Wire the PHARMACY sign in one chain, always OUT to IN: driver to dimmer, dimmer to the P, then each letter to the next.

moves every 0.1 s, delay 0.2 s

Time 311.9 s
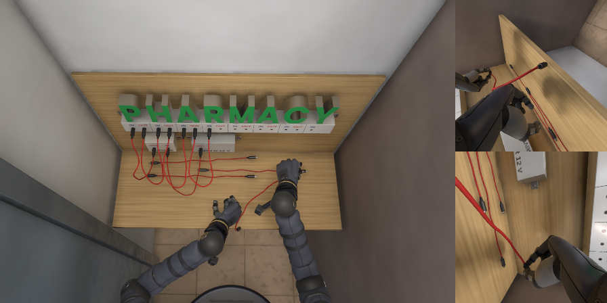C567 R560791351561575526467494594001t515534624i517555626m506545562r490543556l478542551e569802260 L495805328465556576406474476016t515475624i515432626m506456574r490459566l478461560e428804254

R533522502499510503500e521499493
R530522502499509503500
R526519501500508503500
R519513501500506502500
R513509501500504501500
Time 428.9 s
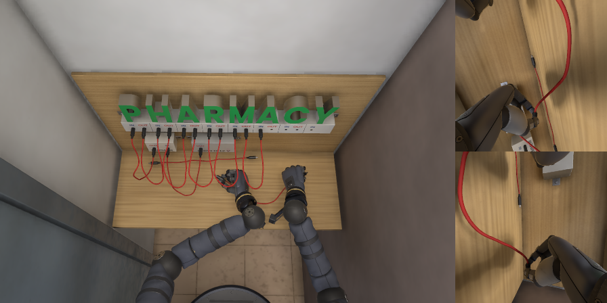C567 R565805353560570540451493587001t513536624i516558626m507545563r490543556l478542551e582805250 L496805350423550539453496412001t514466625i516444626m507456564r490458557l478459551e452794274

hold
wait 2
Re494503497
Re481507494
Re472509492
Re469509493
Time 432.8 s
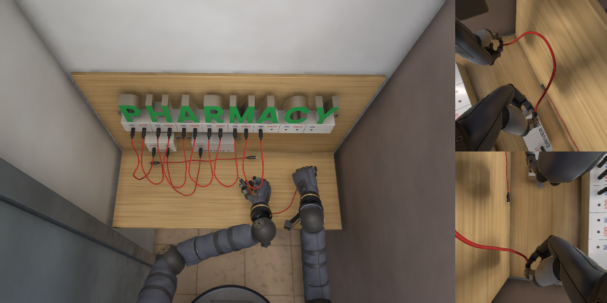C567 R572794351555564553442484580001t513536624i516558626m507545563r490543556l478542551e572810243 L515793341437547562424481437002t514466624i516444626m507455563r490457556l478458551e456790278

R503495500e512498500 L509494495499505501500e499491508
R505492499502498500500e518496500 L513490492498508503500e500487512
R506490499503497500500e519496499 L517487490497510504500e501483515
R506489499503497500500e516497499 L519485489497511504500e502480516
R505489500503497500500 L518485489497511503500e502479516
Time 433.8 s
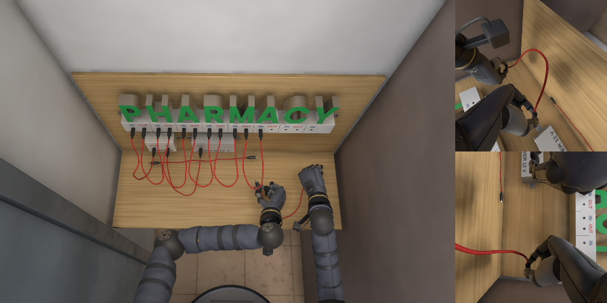C567 R575787351552561560437479575001t514536624i516558625m507545563r490543556l478542551e582807243 L527784335450547573413471459002t514466624i516444626m507455563r490457556l478458551e457776289

L500500500
hold
Re489503500
Re478506500
Re476505501
hold
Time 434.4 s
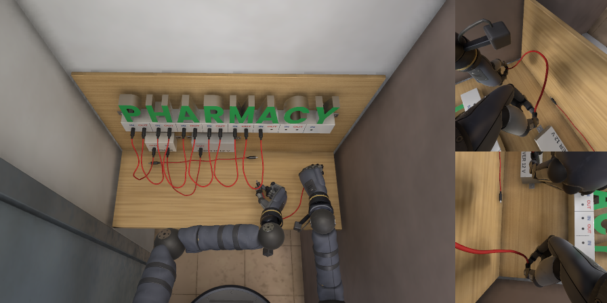C567 R575787351551561561437479575001t514536624i516558625m507545563r490543556l478542551e578809243 L528784335450547573413471460002t514466624i516444626m507455563r490457556l478458551e457776289

hold
hold
R502498500500500499500 L504496498499503501500
R503496500501500499500e510498500 L508492496498506502500e501488507
R503494499502499500500e516497499 L512488494498508502500e502480512
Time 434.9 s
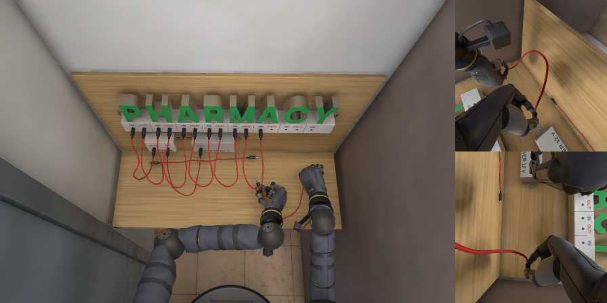C567 R575787351552561561437479575001t514536624i516558625m507545563r490543556l478542551e575809243 L528784334450547573413471460002t514466624i516444626m507455563r490457556l478458551e457776289

R504493499502498500500e517497499 L515485493497510503500e503474514
R504491500503498500500e514497500 L519479492496513505500e505466516
R503490501503497500500e510497500 L521472494495516506500t500490497i502510496e505457518
R503492501502497500500e508497500 L518465500495516506500e501447518
R503493500502498500500 L513461507495515505500t501488497i502512496e497440516
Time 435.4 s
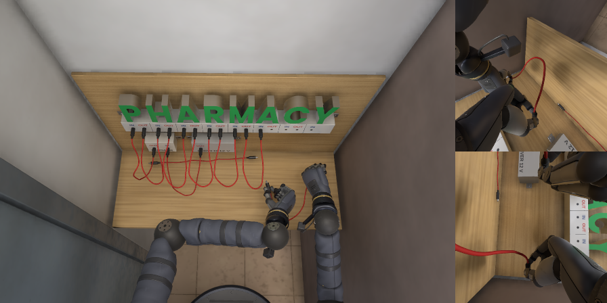C567 R577783351550558564435476572001t514536624i516558625m507545563r490543556l478542551e582808243 L536776331462548579409463479002t514466624i516444626m507455563r490457556l478458551e459760297

R503494500502499500500 L501460519497511504500t502487496i502514495e490441512
R502495500502499500500 L490461530498506503500t503485495i503515494e485454507
L483464536499502502500t503483494i503517493
L483469538499500502500t503485495i502515494
R500500500 L487479538t503483494i501516493
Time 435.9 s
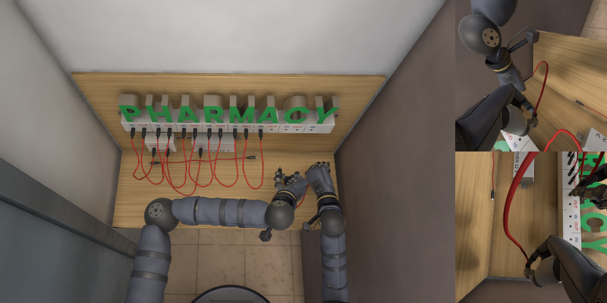C567 R578780351548555568433474569001t514536624i516558625m507545563r490543556l478542551e585807242 L539755341474550582411454500001t513465624i517444626m507455563r490457556l478458551e454734302

L492489536t504485495i502515494
L497497528t504483494i503516493
L499500519t504489497i502511496
L500501510t504491498i501509497
Lt503492498i501508497
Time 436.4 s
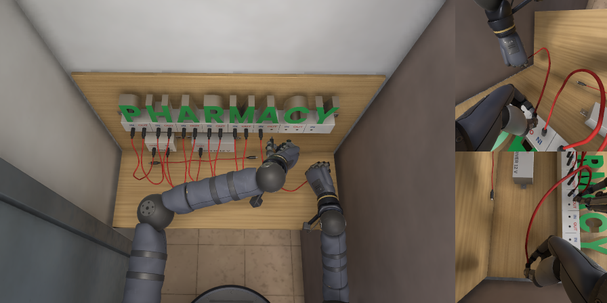C567 R578780352548555568433474569001t514536624i516558625m507545563r490543556l478542551e585807242 L534747359473551582412453500001t513465624i517444625m507455563r490457556l478458551e454730302

hold
hold
hold
L500500502499500500500t502489497i501510497
L501499503498500500500i502511496
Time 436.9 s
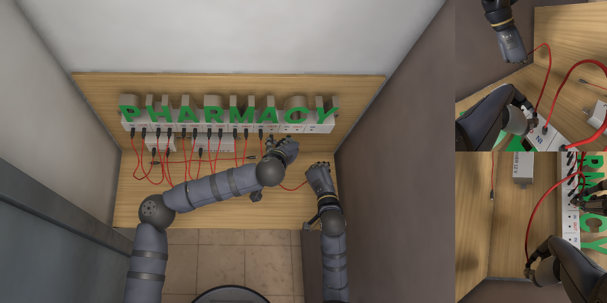C567 R578780351548555568433474569001t514536624i516558625m507545563r490543556l478542551e585807243 L534747360473550582412453499002t514466624i516444625m507455563r490457556l478458551e454730302

L502498504498499500500t502488496
L501498504498499500500
L500499504
L499500505
L499500505
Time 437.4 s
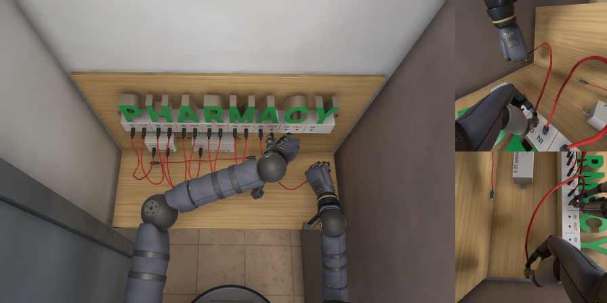C567 R578780351548555568433474569001t514536624i516558625m507545563r490543556l478542551e585807243 L534747362472553580412453500001t514465624i517444626m507455563r490457556l478458551e456729302

L500500504
Lt502488496i501512495
Lt502485495i501515494
L499501502t502483494i502517493
Lt503480493i504519492
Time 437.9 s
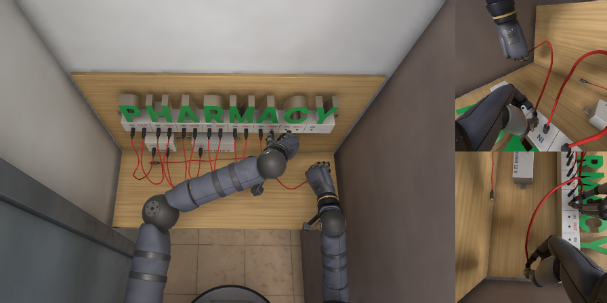C567 R578780351548555568433474569001t514536624i516558625m507545563r490543556l478542551e585807242 L534747364472553580412453500001t514466624i516444625m507455563r490457556l478458551e457729302

Rt501510497 Lt503478492i504521491
Lt503476490i503523489
Li499523489
Lt505477491
hold
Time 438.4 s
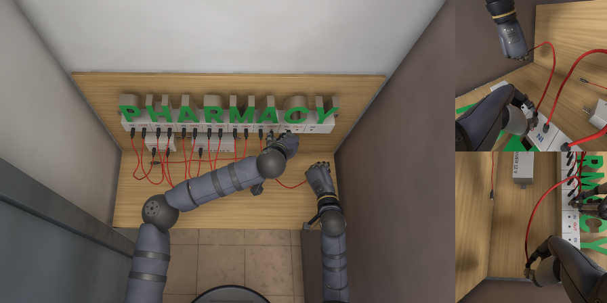C567 R578780351548555568433474569001t513536624i516558625m507545563r490543556l478542551e585807243 L534747364472553580412453500000t513464624i518444625m507455563r490457556l478458551e456729302

R500500501
hold
L499500502
L499500504
L498501505
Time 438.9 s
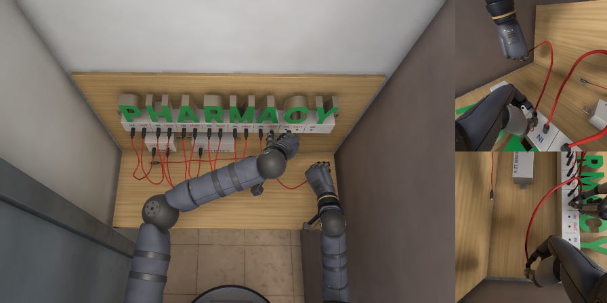C567 R578780351548555568433474569001t513536624i516558625m507545563r490543556l478542551e585807243 L534747364472553580412453500000t513465624i517444625m507455563r490457556l478458551e457730302

L498501506e498495500
L498501507e498491500
L498501508e499490500
hold
L497501507
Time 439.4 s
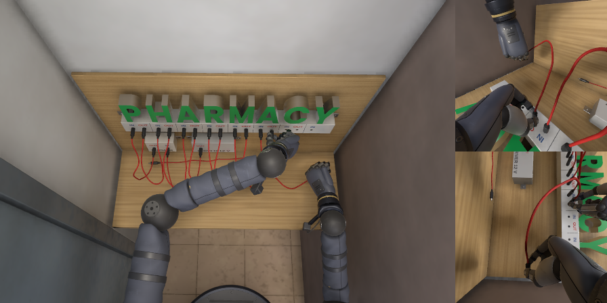C567 R578780351548555568433474569001t513536624i516558625m507545563r490543556l478542551e585807242 L534747365472553580412453501000t515465624i517444625m507455563r490457556l478458551e456727302

hold
hold
L498501504t502484495i502516494
L498501502t500496499i500504499
L499501501t500501500i500499500
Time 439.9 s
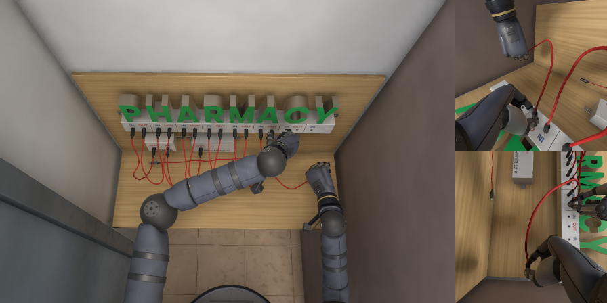C567 R578780351548555568433474569001t513536624i516558625m507545563r490543556l478542551e585807242 L534747365472553580412453501000t515465624i517444625m507455563r490457556l478458551e456726302

L499500500500500500500t500502500i500498500
L498500496t500503500i500497500
L498500493501501500500t501503500i500497500
L498501491502501500500
L498501492502501500500t500501500
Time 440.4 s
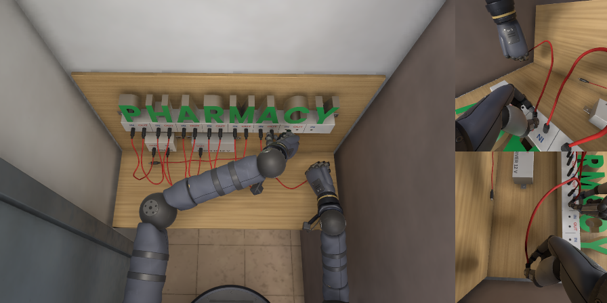C567 R578780352548555568433474569001t513536624i516558625m507545563r490543556l478542551e585807243 L534747364473553580412453501005t514468624i516441626m507455563r490457556l478458551e454726302

L499500495i500498500m500500501r500500501l500500501
Lm500502504r500502504l501502503
Li499499500m500503506r500501503l501503504
Li499499500m500501505r500502506l501502506
Lt500496500i500505500m499500508r500501507l500501506
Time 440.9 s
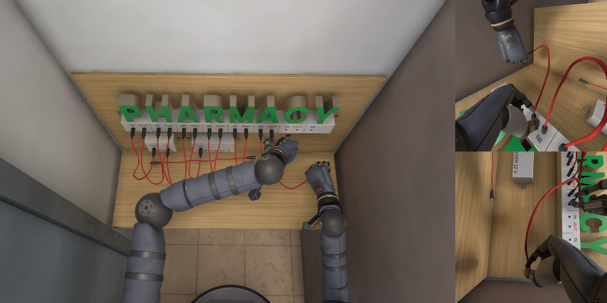C567 R578780352548555568433474569001t513536624i516558625m507545563r490543556l478542551e585807243 L533747361474551582412453501008t515469624i516438626m507456565r490458558l478459553e453727302

L500500500t500495500i500506500
L501499501i501507500
Lt500496500i501507500
Lt500496500i501504500
Lt500496500i500501499
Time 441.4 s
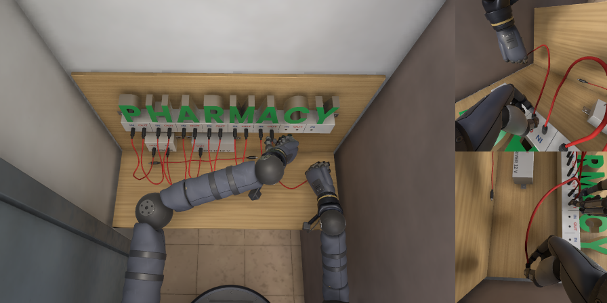C567 R578780352548555568433474569001t513536624i516558625m507545563r490543556l478542551e585807243 L534747361474551582412453501000t515465624i516443626m506457574r490460566l478461559e453727302

Lt500498499i500506498
L499500502t501491497i502511496m500500498r500500499l501500499
L499500503t501484494i503518493m500500497r500500497l501500497
L498500504t502484495i503515494
L497500506t502482494i502516493m501500497r500500497
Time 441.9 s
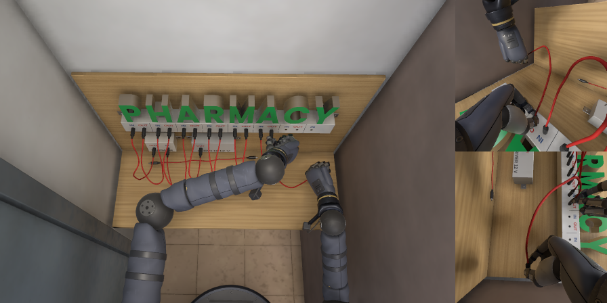C567 R578780351548555568433474569001t513536624i516558625m507545563r490543556l478542551e585807243 L534747361474551582412453501000t515465625i517449625m506457573r490459565l479461559e453727302

L497500507t502480494i501517493m501500497r500500497l501499497
L497501508t501480493i500519491m500500497
Lm500500497r500500497
Lm500500497r500500497l500500498
hold
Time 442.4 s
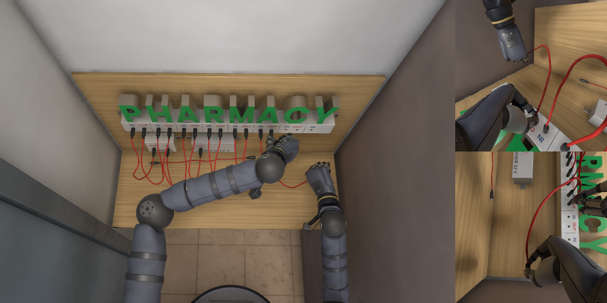C567 R578779351548555568433474569001t513536624i516558625m507545563r490543556l478542551e585807242 L534747362474551582412453501000t515464625i517449626m506457569r490460561l479460555e454727302

Lm500500497r500499497l500500498
hold
L498503509
L498504511m500499498r499499499l500499499
L498504512
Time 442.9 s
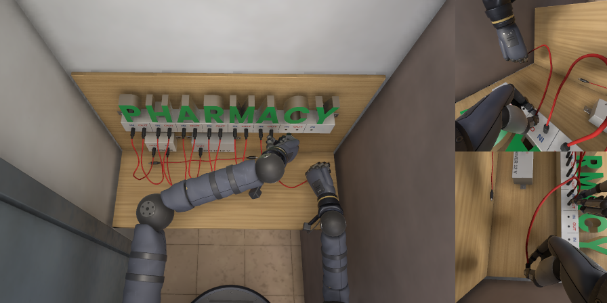C567 R578779351548555568433474569001t513536624i516558625m507545563r490543556l478542551e585807243 L534747362474551582412453501000t516464625i518449626m506456564r491459557l479460552e454727302

L498504512
L497503512
L496503512t500482494i501518493r500499499l500499500
Lt499488497i500512496m500500501r500499500
L496504512t499490497i500510496m500500503r500500502l500500502
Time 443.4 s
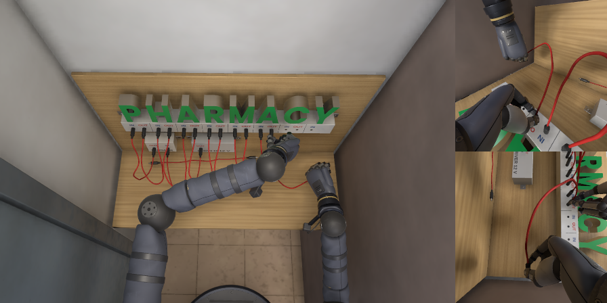C567 R578779351548555568433474569001t513536624i516558625m507545563r490543556l478542551e585807243 L534747363474551582412453501000t517463625i519448626m506455563r490458556l478459551e455727302

L496504512
Lm500501504r500501503l501501503
hold
hold
L497503509
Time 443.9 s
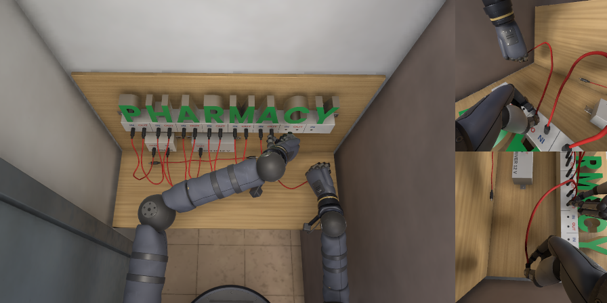C567 R578779351548555568433474569001t513536624i516558625m507545563r490543556l478542551e585807242 L534747363474551582412453501000t517463625i518448626m506456567r490459560l479459554e455727302

L498502505r500500501
L499501502
L500500500
L500500499
L501500499t500489497i501513496m500499499r500500499
L500500499t500488496i501514495m500499498r500499498l500500499
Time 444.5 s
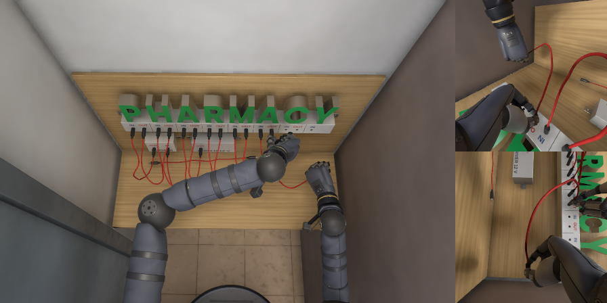C567 R578780352548555568433474569001t513536624i516558625m507545563r490543556l478542551e585807243 L534747363474551582412453501000t516463625i518447626m506457568r490459560l479459555e454727302

Lt500491497i501511496r500499497l500500498
Lt500492498i501509497r500500498
Lr499500500
Lm500500501r500500501l500500501
Re490503502 Lr500500501
Re480506503
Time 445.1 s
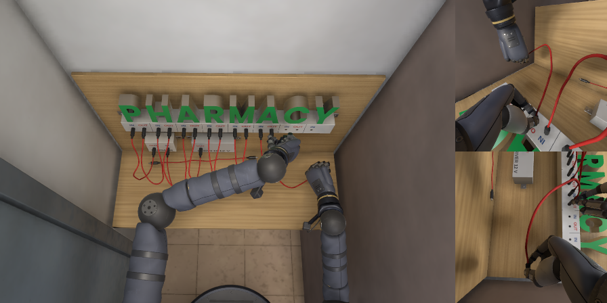C567 R578780352548555568433474569001t513536624i516558625m507545563r490543556l478542551e585807243 L535747362474551582412453501000t515465625i517449625m506456566r490458558l478459553e454727302

Re477505503
hold
hold
hold
hold
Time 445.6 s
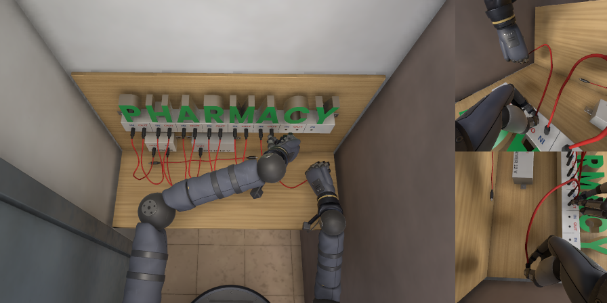C567 R578780352548555568433474569001t513536624i516558625m507545563r490543556l478542551e577808243 L534747362474551582412453501000t515465625i517449625m506456567r490458559l478459554e455727302

Li501508497
Lt501492498i501506498m500501501r500500501l501500501
R498499499500499499500e508498500 L500499499t501499499i500497500m500501504r500500502l500500502
R494496496498497497500e518495501 Lt500505499i498488501m500500506r500499504l500500503
R491493492496495495500e519494504 L501497499t500506499i498486500m500500506r500502506l500501505
R488489489495494493500 L503494496t500506499i499486499r500502504l501502503
R487488488495493493500 L504492493i499493499r500502503l501501503
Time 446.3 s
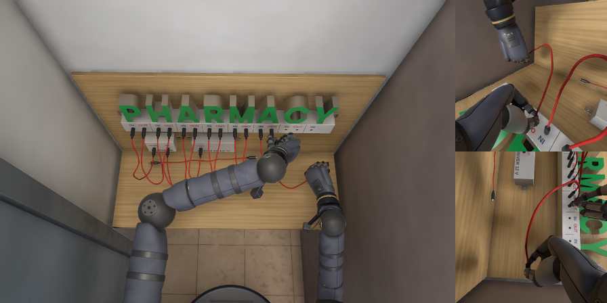C567 R577779350548555568430478568001t513536624i516558625m507545563r490543556l478542551e583807244 L535747362474551582412453501001t515467625i516444626m506456571r490458562l478460556e455727302

R489490490496494494500 L504493494t500501500r500500501
R492493494497496496500 L503495496
R496496497498498498500 L501497498i500501500
L500499499
hold
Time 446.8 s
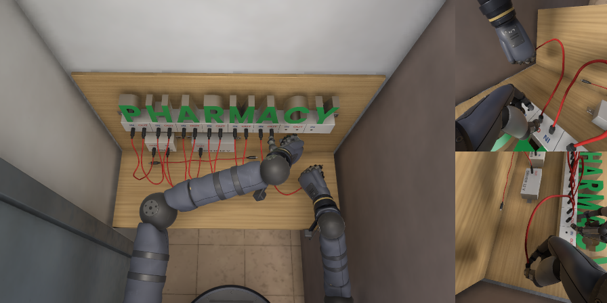C567 R571774346547555569422490562001t513536624i516558625m507545563r490543556l478542551e587804248 L536743360474551582412453501011t515471624i515435625m507456574r490460566l479461560e456725302

hold
Re493502500
Re481506501
Re472508502
Re469507502
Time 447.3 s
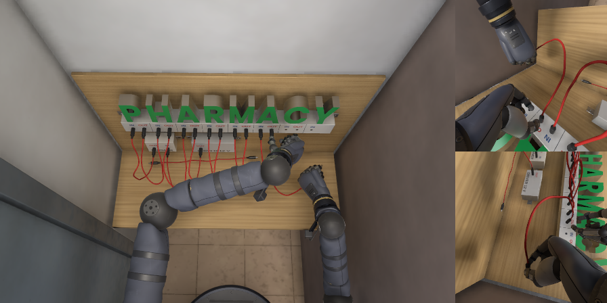C567 R571774346547555569422490561001t513536624i516558625m507545563r490543556l478542551e583805248 L536743359474551582412453501010t515471624i515435625m507456574r490460566l479461560e456725302

Re476504502
R500500500
hold
hold
hold
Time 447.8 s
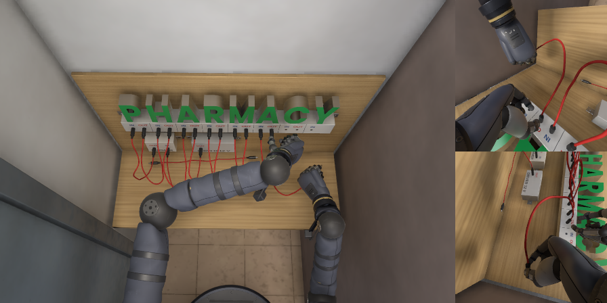C567 R571774346547555569422490561001t513536624i516558625m507545563r490543556l478542551e574807249 L536743360474551582412453501010t515471624i515435625m507456574r490460566l479461560e456725302

hold
R496496497500498499500 L500497494
R493492494499496497500e514495505 L500495487
R489488491497494495500e524491509 L500492480
R487486489496491493500 L497490477499500499500
R482482488496488492500 L485482484494499496500
